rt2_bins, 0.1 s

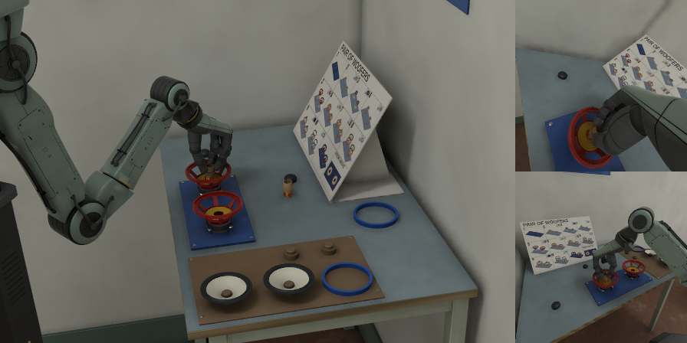R 563 -147 82, -4 2 -100, 94 -34 -4, 13, tips 20 39 148, 31 71 150, 8 71 149, -13 52 68. Base. Camera -947 -1022 999, 79 39 -48, 42 -91 -5

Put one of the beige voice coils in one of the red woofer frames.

0 128 128 126 128 128 128 255 128 128 128 128 128 128 128 128 128 128 128 128 128 128 128
